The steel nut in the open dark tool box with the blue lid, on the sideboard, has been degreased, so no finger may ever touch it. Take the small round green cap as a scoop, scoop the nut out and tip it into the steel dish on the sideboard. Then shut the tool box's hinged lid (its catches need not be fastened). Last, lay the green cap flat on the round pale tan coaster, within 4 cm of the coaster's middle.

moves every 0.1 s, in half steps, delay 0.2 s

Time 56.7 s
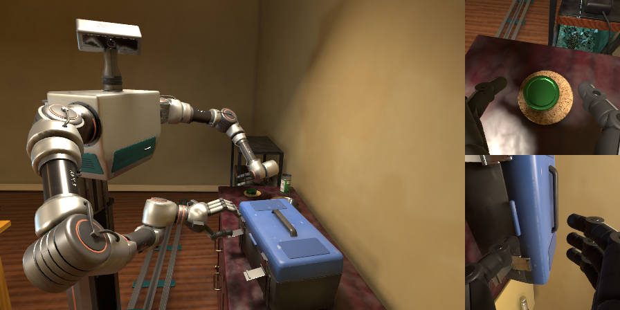C516 R501612444594524523523403506056t500463645i523536646m500536646r477537646e430577351 L534638612476560576597508524085t500552645i523405635m500450647r477403634e491551604

L505462477r500496496
L503482489r500497497
R500500500 Li500499499
hold
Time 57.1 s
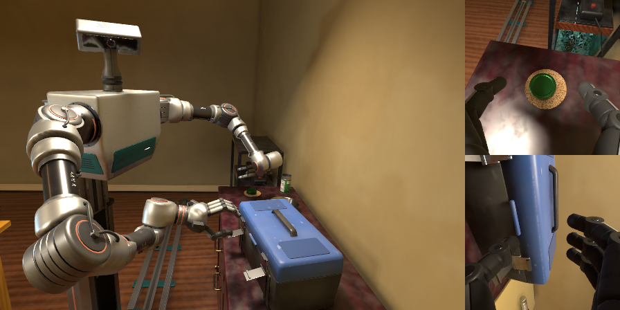C516 R501612444594524523523403506056t500463645i523536646m500536646r477537646e430577351 L536627605476560576597508524085t500552645i523398630m500450647r477400631e491547604

hold
hold
hold
hold
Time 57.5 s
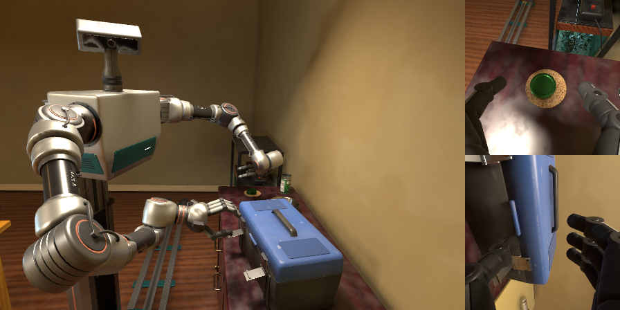C516 R501612444594524523523403506056t500463645i523536646m500536646r477537646e430577351 L536627605475559577597509525085t500552645i523398629m500450647r477397629e492547604

hold
hold
hold
hold
